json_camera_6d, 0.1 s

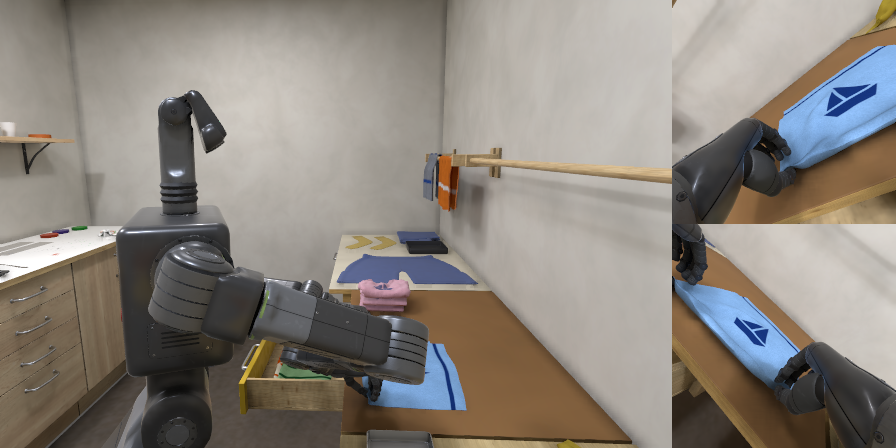R 79 403 968, 37 89 27, 89 -42 19, 0, tips 15 40 123, 21 54 125, 4 53 125, -12 47 121, -27 50 110. L 92 355 1233, 38 91 17, -92 38 4, 19, tips 15 -30 124, 21 -64 125, 4 -64 125, -13 -65 121, -28 -67 109. Base. Camera 1390, -1 -98 -18
{"right": {"position": [0.079, 0.403, 0.968], "rotation": [-0.283, -0.167, 0.945, 0.887, -0.421, 0.191], "gripper": 0.000, "thumb": [0.015, 0.040, 0.123], "index": [0.021, 0.054, 0.125], "middle": [0.004, 0.053, 0.125], "ring": [-0.012, 0.047, 0.121], "little": [-0.027, 0.050, 0.110]}, "left": {"position": [0.092, 0.355, 1.233], "rotation": [0.028, 0.176, -0.984, -0.923, 0.383, 0.042], "gripper": 0.019, "thumb": [0.015, -0.030, 0.124], "index": [0.021, -0.064, 0.125], "middle": [0.004, -0.064, 0.125], "ring": [-0.013, -0.065, 0.121], "little": [-0.028, -0.067, 0.109]}, "base": [0.000, 0.000, 0.000]}

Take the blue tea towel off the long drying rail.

{"right": {"position": [0.078, 0.403, 0.968], "rotation": [-0.283, -0.167, 0.945, 0.886, -0.422, 0.191], "gripper": 0.000, "thumb": [0.017, 0.051, 0.119], "index": [0.020, 0.046, 0.122], "middle": [0.005, 0.051, 0.123], "ring": [-0.012, 0.047, 0.121], "little": [-0.027, 0.051, 0.110]}, "left": {"position": [0.090, 0.350, 1.233], "rotation": [0.037, 0.178, -0.983, -0.930, 0.367, 0.032], "gripper": 0.023, "thumb": [0.015, -0.027, 0.124], "index": [0.021, -0.066, 0.125], "middle": [0.004, -0.067, 0.125], "ring": [-0.013, -0.066, 0.121], "little": [-0.028, -0.070, 0.109]}, "base": [0.000, 0.000, 0.000]}
